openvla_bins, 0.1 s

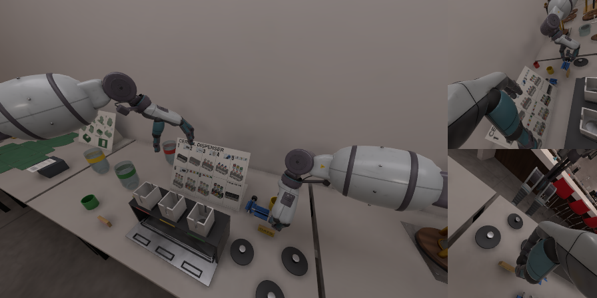R 199 267 571, -4 65 76, -49 65 -58, 11, tips 22 36 153, 23 78 154, 9 56 79. L -198 -20 596, -1 82 57, -90 24 -36, 110, tips 22 7 153, 30 -123 155, 6 -123 155. Base. Camera 682, 0 -83 -56

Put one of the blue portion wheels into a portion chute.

125 127 126 128 115 119 0 128 128 128 128 128 128 128 128 128 128 128 128 128 128 128 235 128 128 128 128 128 128 128 128 128 128 128 128
